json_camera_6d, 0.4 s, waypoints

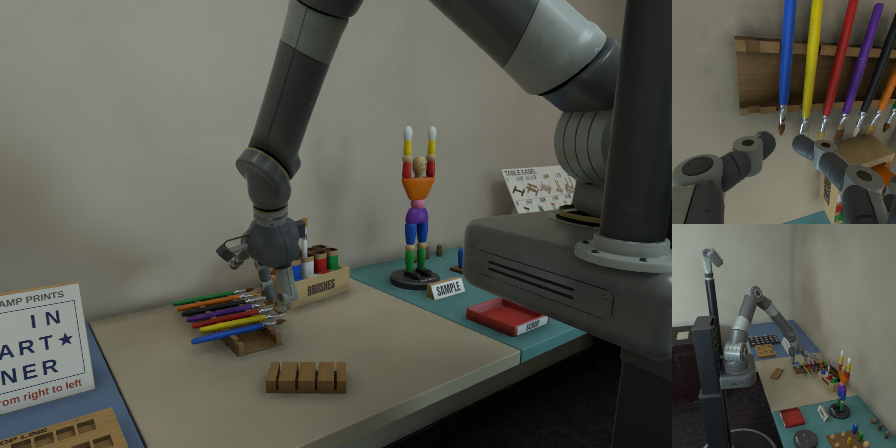R -118 140 915, -3 86 52, -54 -45 71, 17, tips 0 -21 176, 30 124 157, 0 19 178, -30 122 159. Base. Camera 403, 0 -98 -20
{"arm": {"position": [-0.118, 0.140, 0.915], "rotation": [-0.840, 0.260, -0.476, -0.542, -0.448, 0.711], "gripper": 0.017, "thumb": [0.000, -0.021, 0.176], "index": [0.030, 0.124, 0.157], "middle": [0.000, 0.019, 0.178], "ring": [-0.030, 0.122, 0.159]}, "base": [0.000, 0.000, 0.000]}

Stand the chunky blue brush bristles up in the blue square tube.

{"arm": {"position": [-0.164, 0.164, 0.892], "rotation": [-0.847, 0.198, -0.494, -0.521, -0.500, 0.692], "gripper": 0.017, "thumb": [0.000, -0.021, 0.176], "index": [0.030, 0.124, 0.157], "middle": [0.000, 0.019, 0.178], "ring": [-0.030, 0.126, 0.155]}, "base": [0.000, 0.000, 0.000]}
